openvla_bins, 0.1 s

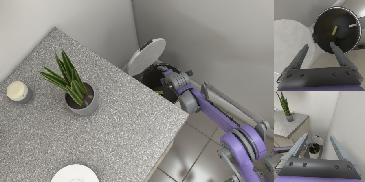R 441 -196 639, -82 -24 53, 43 -86 28, 80. L 128 -73 1299, -19 -16 97, 42 88 23, 80. Camera 1665, -9 -35 -93

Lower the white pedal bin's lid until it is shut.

128 128 128 128 128 128 255 124 118 112 131 127 125 197
